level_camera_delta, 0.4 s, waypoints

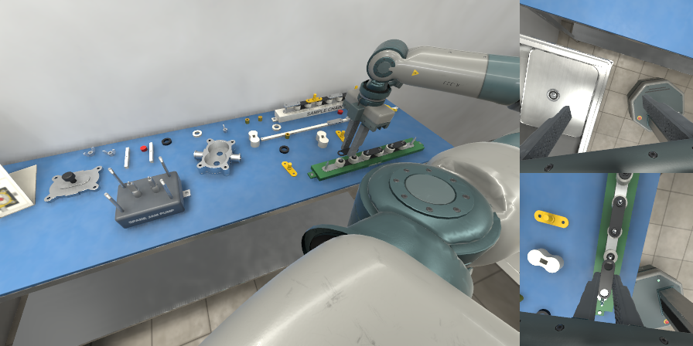R 278 447 481, 0 100 -1, 35 -1 -94, 22. L -618 222 -123, 0 100 0, 72 0 70, 128. Base. Head -44 49. Camera 529, 0 76 65, 100 0 0

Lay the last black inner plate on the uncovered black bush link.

R511512502501503499478 L500500500500500500500 B500500500 E501500
